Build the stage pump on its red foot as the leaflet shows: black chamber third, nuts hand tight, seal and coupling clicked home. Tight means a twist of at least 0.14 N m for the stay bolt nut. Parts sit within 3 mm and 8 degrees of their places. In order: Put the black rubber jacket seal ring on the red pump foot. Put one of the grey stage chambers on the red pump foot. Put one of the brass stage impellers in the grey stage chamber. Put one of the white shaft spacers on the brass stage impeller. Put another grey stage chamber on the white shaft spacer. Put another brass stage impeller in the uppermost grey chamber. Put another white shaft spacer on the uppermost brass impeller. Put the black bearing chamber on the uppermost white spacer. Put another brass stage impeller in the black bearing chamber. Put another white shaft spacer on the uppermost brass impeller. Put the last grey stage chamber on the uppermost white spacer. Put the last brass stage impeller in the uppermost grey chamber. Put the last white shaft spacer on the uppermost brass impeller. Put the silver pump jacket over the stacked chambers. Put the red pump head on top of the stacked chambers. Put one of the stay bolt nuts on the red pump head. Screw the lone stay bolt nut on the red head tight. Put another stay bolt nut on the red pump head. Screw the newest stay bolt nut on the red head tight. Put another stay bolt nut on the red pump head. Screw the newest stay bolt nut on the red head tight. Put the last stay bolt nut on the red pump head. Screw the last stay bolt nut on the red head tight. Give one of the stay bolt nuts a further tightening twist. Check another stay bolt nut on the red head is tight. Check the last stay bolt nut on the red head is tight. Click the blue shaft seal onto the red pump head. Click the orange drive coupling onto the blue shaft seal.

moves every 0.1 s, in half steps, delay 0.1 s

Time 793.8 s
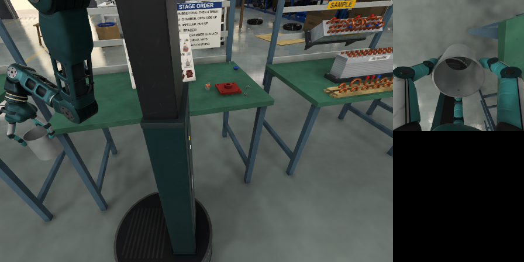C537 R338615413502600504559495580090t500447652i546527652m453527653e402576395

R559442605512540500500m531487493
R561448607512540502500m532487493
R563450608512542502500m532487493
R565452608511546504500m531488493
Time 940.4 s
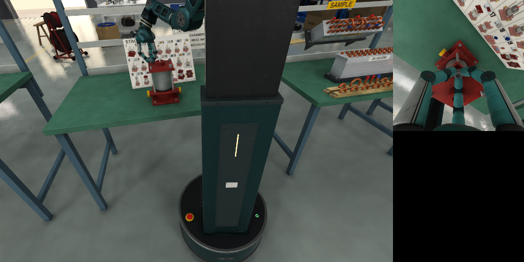C537 R437580524504600501593496537012t500486653i512507652m487507653e495528481

R502500500502612500500
R500500500502590502500
R500500500502566500500
R500500500500536500500
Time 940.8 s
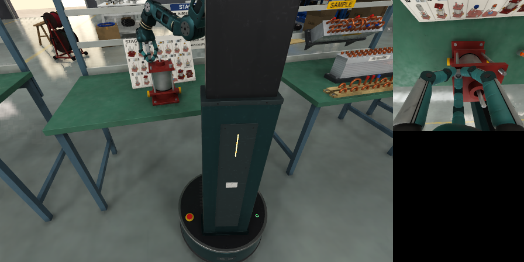C537 R437580525503600498592496461012t500486653i512507652m487508653e498535473

Rt500511495i489494494m513492493
Rt500509496i491495495m511493494
Rt500510496m511493494
Rt500507497i493496497m508494496
R500500500500498500500t500503499i498499499m503498499
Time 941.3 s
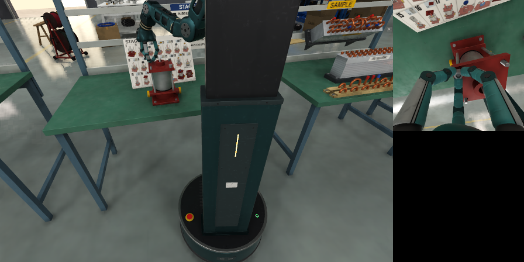C537 R437580525503600498585497447012t500486653i512507652m487508653e497535472

R500498500500494500500t500499500i500500499m499500500
R500500500500492500500t500499500i501500500
R500500500500486500500t500498499i501501499m499501499
R500500500500456498500i502501500m498501500
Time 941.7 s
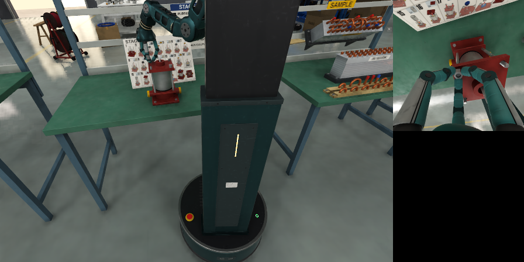C537 R437580525503600498587497450015t500484654i513508652m485509654e498535472

R500500500500420498500t500494500i505503500m495503500
R500500500500398500500t500494500i505503501
R500500500498388502500i504502500m497502499
R500500502498386500500t500499499
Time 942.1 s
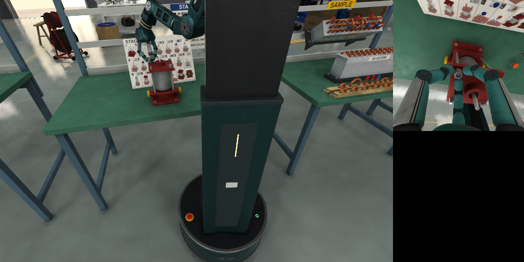C537 R437580524504600500600496498025t500479653i517510652m481511653e497533476

R498500502500386500500
R500500500500386500500
R500498500498386500500
R498498500498384500500m501500500
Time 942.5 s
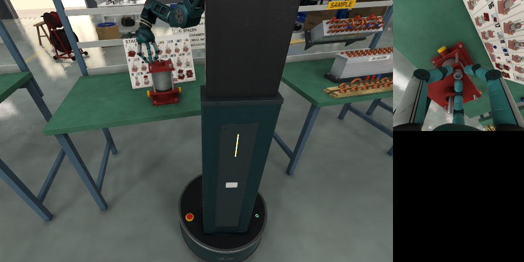C537 R437580525503600504569495572028t500478652i519511652m480511652e491523486

R498498500498392500500
R500498498498432500500
hold
R502500498500496500500
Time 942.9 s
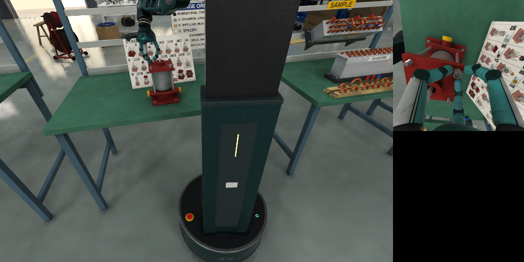C537 R437580525500600503505497600028t500478652i519511652m481511652e482508493

hold
R500500500
hold
hold
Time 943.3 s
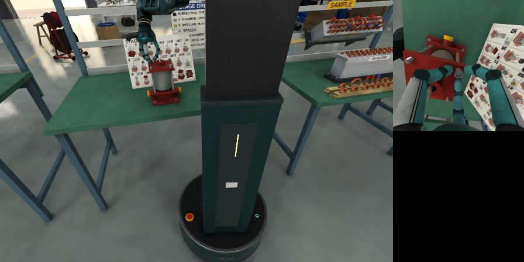C537 R437580524500600503503497600028t500478652i519511652m481511652e482508493

R500500500t500502500i498499500m502499500
Rt500504500i496498500m504498500
R500502500t500504500
Rt500504500i496498500m504498500
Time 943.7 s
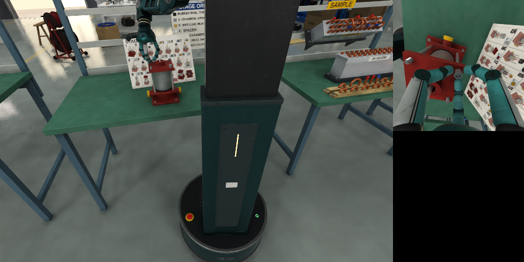C537 R437580524500600503503497600024t500480652i518510652m483510652e481508493

Rt500504500i496498500m504498500
Rt500504500i496498500m504498500
Rt500499500i496498500m499500500
Rt500499500i496498500
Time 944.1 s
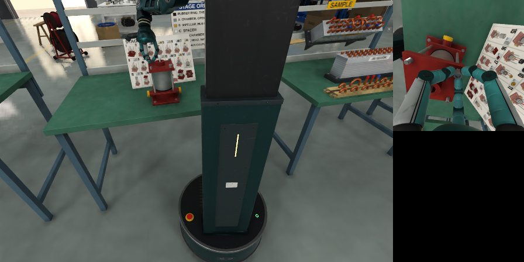C537 R437580524500600503503497600015t500484653i513507653m486508653e481507493

R500500500t500503499i497498499m504497498
Rt500507498i493496496m510495496
Rt500508497i492495495m511494495
R502500500500502500500t500508496i491495494m511494494
R500500500500508500500m510494495
R500500500500524500500
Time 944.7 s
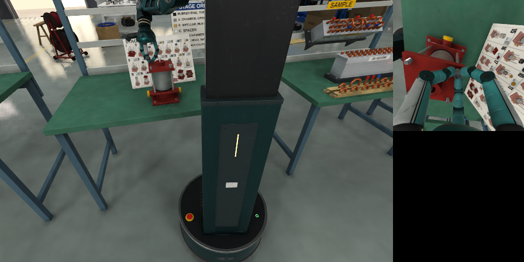C537 R437580524500600503504497600013t500485652i511507652m487508652e481508493

R500498500500546500500
R502500500502576500500
R502500500502600500500
R502498500500612502500t500508497m511494495
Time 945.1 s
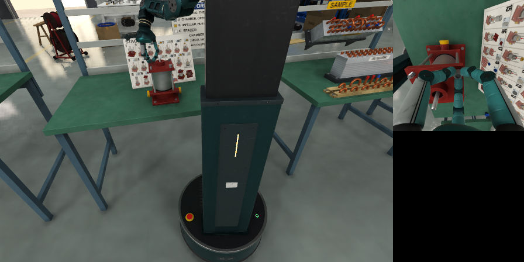C537 R437580525502600504545496589012t500485652i511506652m487508652e486516490

R500500500500616502500t500509496i489494494m513493493
R500500500500616500500t500510495i488493493m514493492
R500500500500614500500t500511495m515492492
R500500500502614500500m515493492
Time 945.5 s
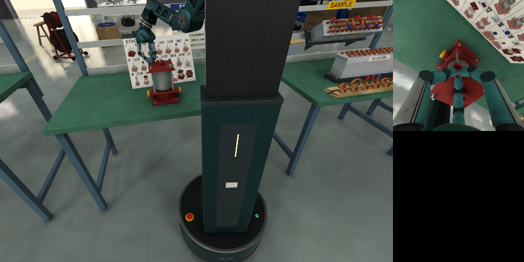C537 R437580525504600501596496526012t500485652i511506652m487508652e495528481

R500498500502610500500m515493492
R500498500502592502500m515493492
R498498500502568502500
R498498500502536500500
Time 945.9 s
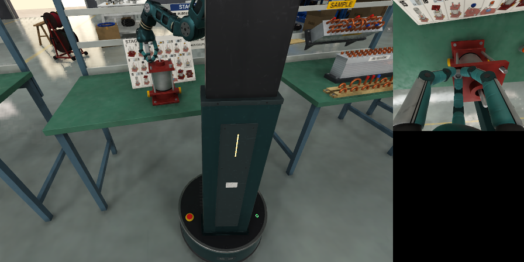C537 R437581525503600498590497456012t500485652i511506652m487508652e498535473

Rm515493492
Rm515493492
Rm515493492
Rt500508496i490494495m512495494
R498498500498496500500t500503499i497498498m504498498
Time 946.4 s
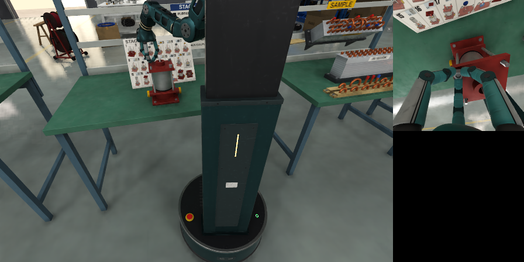C537 R437580525503600499585497447012t500486652i511507652m487508652e498535471

R498498500498494500500t500499500i501500500m499500500
R498498500498492500500t500499500
R498500500500486500500t500498500i501501500m499501500
R500500498500454498500t500497500i501501500m498501500
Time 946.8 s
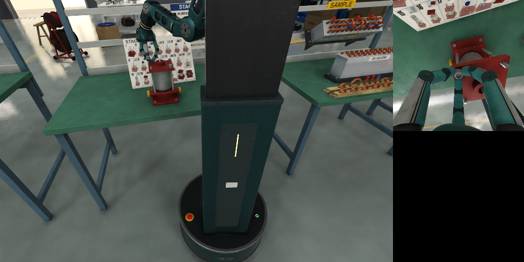C537 R437580525503600498587497450016t500484652i513508653m485509653e497535472

R500500498500420498500t500495500i505503499m496502499
R500500500498396500500i506503499
R500502500498388500500t500497500
R500500502498386500500i502501500
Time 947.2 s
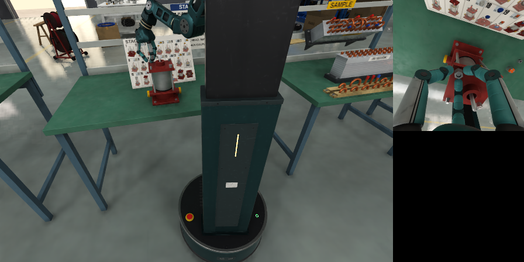C537 R437580524504600501600496508025t500479652i518510652m482511652e497533476

R500500500498386500500i500500501
R500498500498386502500
R500498500500384502500
R498498500500384500500
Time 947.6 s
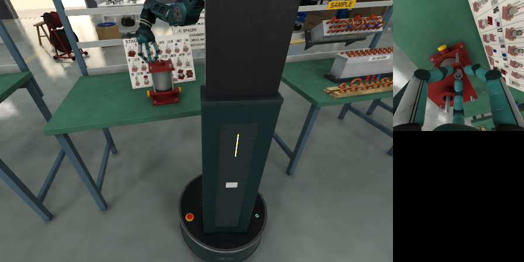C537 R437580524502600503561496579027t500478652i519511653m481511652e491523486

R498500500500394500500
R500498500498432500500
hold
R500500498
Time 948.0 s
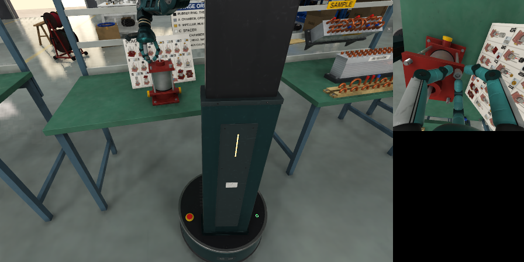C537 R437580524500600503504497600027t500478652i519511653m481511652e482509493

hold
R500500500500500500500
hold
Rt500505500i495497500m503498501
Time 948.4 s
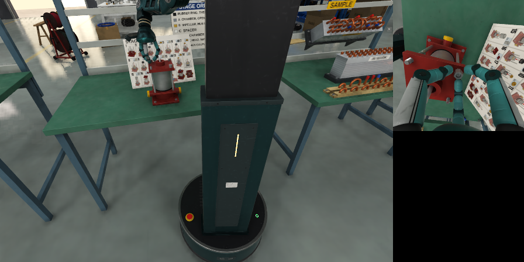C537 R437580524500600503504497600027t500478652i519511653m481511652e481508493

hold
Rt500505500i495497500m504498500
Rt500505500i495497500m505497500
Rt500505500i495497500m505497500
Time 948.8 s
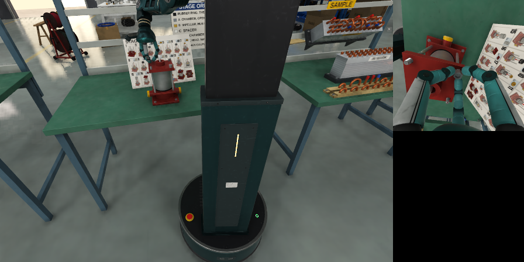C537 R437580524500600503504497600017t500483653i514508653m484509653e481507493

Rt500499500i495497500m501500500
Rt500503498i496497497m504497497
Rt500508496i491495494m510494494
Rt500510496i490494494m511493494
Rt500509496
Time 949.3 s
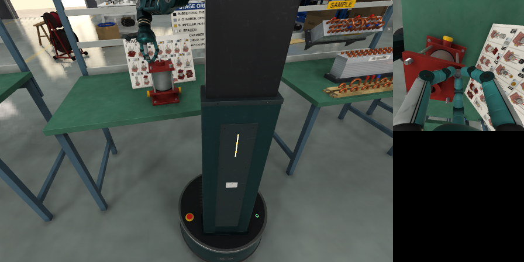C537 R437580524500600503504497600013t500485653i511507653m486508653e481507493

Rm510494495
R502498500500502500500i490494494
R502498500500516500500
R502500500500534500500
R502500500500562500500
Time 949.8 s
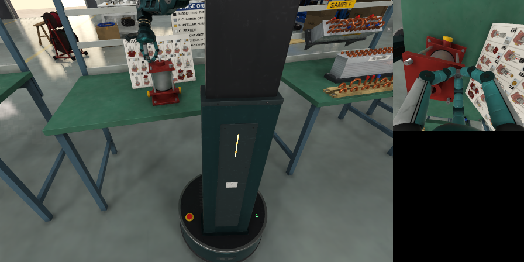C537 R437580524500600503508497600012t500485652i511506653m486508652e482509493

R502500500502590500500
R502500500502608500500
R502500500500614500500t500510495i489493493m512493493
R502500500500616502500t500511495i487492492m513492493
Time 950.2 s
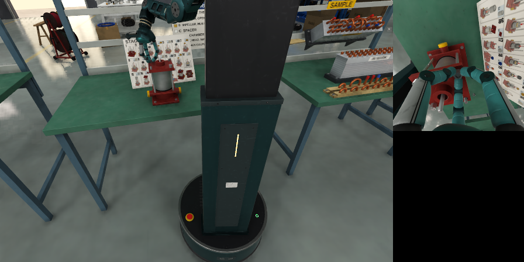C537 R437580525503600503562496578012t500485652i511506653m486508652e490521487

R502500500500616502500m513491493
R502500498502616500500i487492492
R500500498502614500500m513491492
R500498500502602500500
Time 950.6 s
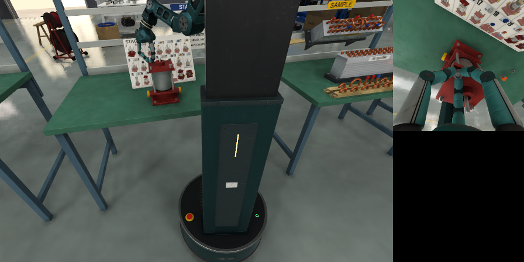C537 R437581525504600500600496506012t500485652i511506652m487508652e497532478

R500498500502580500500
R498498500502552500500
hold
R498498500
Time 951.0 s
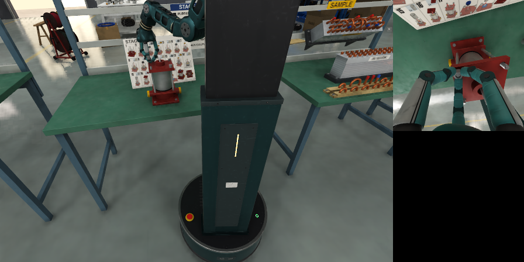C537 R437581525503600498586496449012t500486652i511506652m487508652e497535472

R498498500502500500500
Rt500509496i489493494m511492494
Rt500510495i488492493m512492493
R498498500500498500500t500505498i494496497m506496497
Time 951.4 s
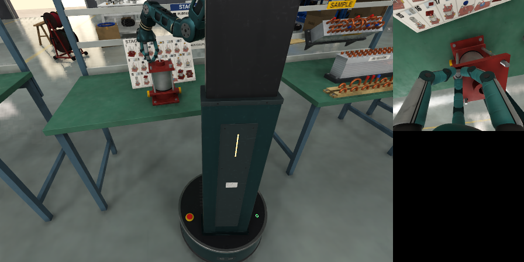C537 R437581525503600499585497447012t500486652i511507653m487508652e498535471

R498498500500496500500t500501500i499500500m501500500
R498498500498494500500t500499500i501500500m499500500
R498498500500492500500t500498499i501501499m499501499
R500500500500472498500t500498499i501501499m498501499
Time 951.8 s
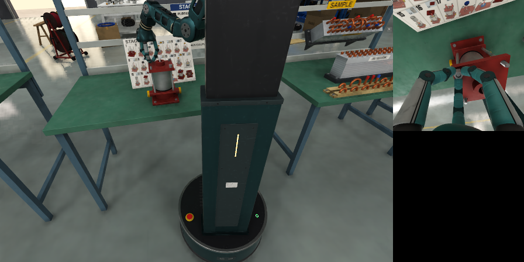C537 R437580525503600498586497449015t500485653i513508654m486508653e497535472

R500500500500436498500t500497500i501501499m498501500
R500500500498406500500t500495500i506503499m496502500
R500502500498392500500i506504499
R500500500500388500500t500497500i504503500
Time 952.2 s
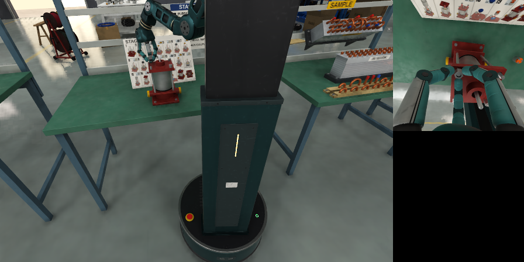C537 R437580524504600500599496488021t500481652i516509652m483510652e497533475

R500500500500386502500
R500500500498384502500i500500501
R500500502498384500500
R500498502500386500500
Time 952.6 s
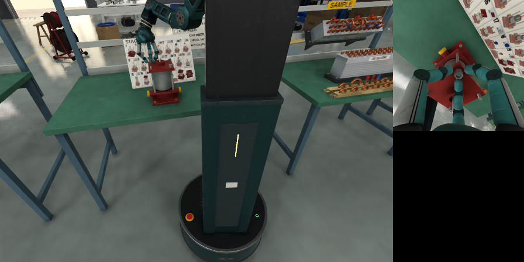C537 R437581524503600503576496565028t500478652i520512652m481511652e492525484

R500498500500386500500
R500498498498410500500
R499498496498454500500
hold
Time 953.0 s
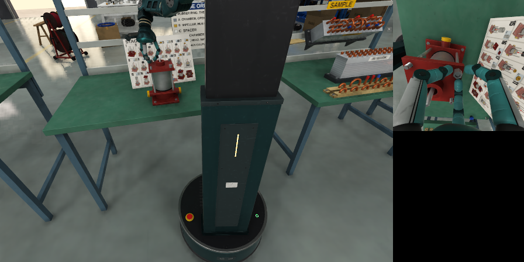C537 R437580525500600504509496600028t500478652i520511653m481511652e483510492

hold
R502498502
hold
hold
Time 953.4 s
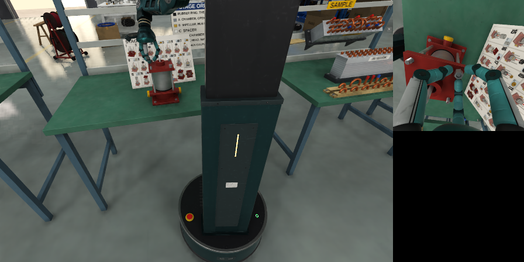C537 R437580524500600503503497600028t500478652i520511653m481511652e482508493

R500500502
hold
hold
hold
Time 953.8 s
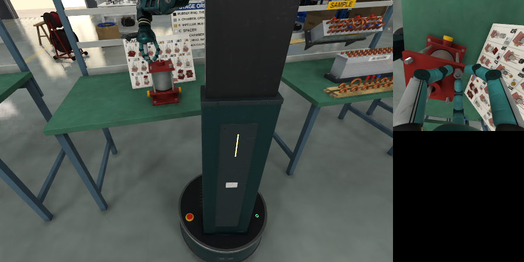C537 R437580524500600503503497600028t500478652i520511653m481511652e482508493

Rt500504500i495497499m504498500
hold
Rt500504500i495497500m504498500
Rt500504500i496498500m504498500
Rt500504500i496498500m504498500
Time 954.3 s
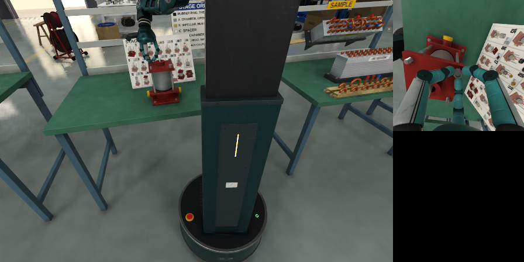C537 R437580524500600503503497600018t500482652i515508652m485509652e482508493

Rt500502500i496498500m504498500
Rt500501500i499500500m501500500
Rt500505498i495497497m506497497
Rt500509496i490494494m511494494
Rt500512494i486492491m514492491
Ri487493492
R500500500500504500500t500510495
R500500500500516500500t500508496i490494494m511494494
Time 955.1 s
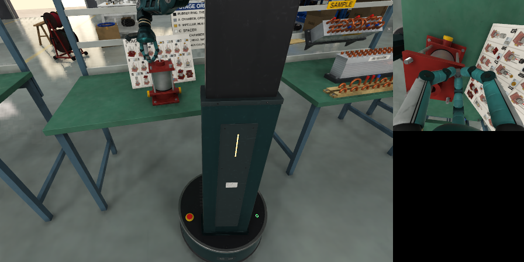C537 R437580524500600503503497600012t500485652i512507652m487507652e482508493

R500500500500534500500t500507497i492495496m509495496
R500500500500560500500
R500500502502590500500
R502500502502608500500t500508496i491495495m510494494
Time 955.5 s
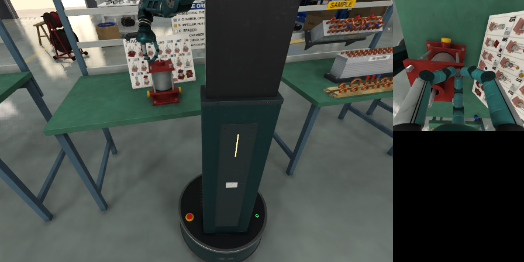C537 R437580524501600503528497596013t500485652i512507652m487507652e485514491

R502500502500614500500t500509495i490494494m511493493
R500500502500614502500t500510495i489493493m513492493
R500500502502614502500t500511495i488493493m513492493
R500500502502614500500
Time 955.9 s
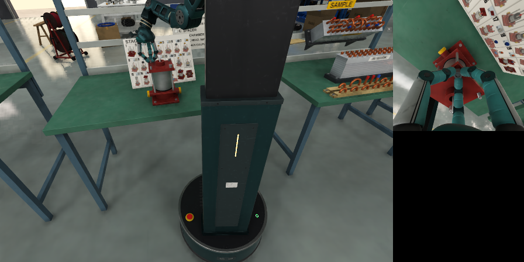C537 R437580525504600501589496546012t500485652i511507652m487507652e494527482

R500500502500616500500t500510495m513492492
R500500502500602500500m513492492
R500498502502580502500
R500498502502552500500
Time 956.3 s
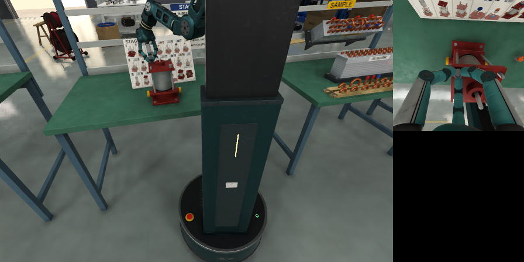C537 R437580525504600498595496468012t500485652i511507652m487507652e497534474

hold
hold
R498498502500500500500
hold
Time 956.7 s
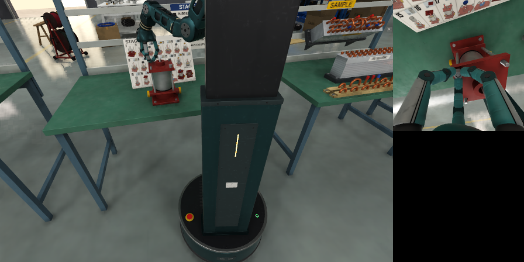C537 R437580525503600498585496447012t500485652i511507652m487507652e497535472

hold
R497498504500496500500t500505498i494496497m507496497
R499498504500492500500t500501500i499500500m501500500
R499498504500492500500t500499500i501500500m499500500
